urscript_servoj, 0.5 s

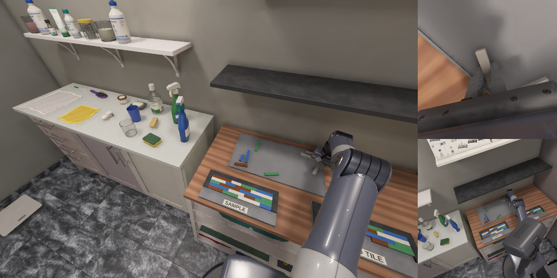R joints 12 73 35 0 69 9, 711 -144 845, 7 -2 -100, 36 93 0, 15. Torso joints 504. Base. Camera 18 186 1535, 67 29 -69, 40 -92 0
servoj([0.2158, 1.2658, 0.6089, -0.0075, 1.1966, 0.1500])
rq_move(221)
set_torso([0.504])
set_base([0.000, 0.000, 0.0000])

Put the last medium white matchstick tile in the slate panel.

servoj([0.2842, 1.0784, 0.8983, 0.0241, 1.0972, -0.2822])
rq_move(255)
